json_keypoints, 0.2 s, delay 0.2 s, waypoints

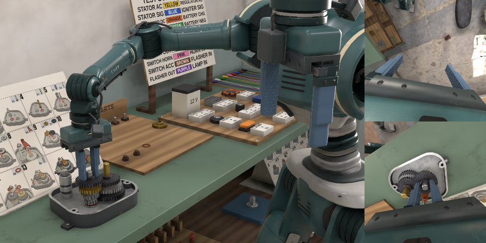R 532 -157 105, 0 0 -100, 93 37 0, 23. L 363 447 417, 0 0 -100, 0 100 0, 110. Base. Camera 696 994 635, -31 -89 -33, -95 33 0
{"right": {"points": [531.8, -157.7, 224.8, 511.7, -165.3, 104.8, 551.5, -149.6, 104.8]}, "left": {"points": [362.7, 446.7, 537.3, 362.7, 511.7, 417.3, 362.7, 381.7, 417.3]}, "base": [0.0, 0.0, 0.000]}

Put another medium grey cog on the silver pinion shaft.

{"right": {"points": [531.6, -158.1, 223.8, 506.8, -167.1, 103.8, 555.9, -147.8, 103.8]}, "left": {"points": [362.5, 446.6, 536.7, 362.4, 511.7, 416.8, 362.5, 381.7, 416.7]}, "base": [0.0, 0.1, 0.000]}
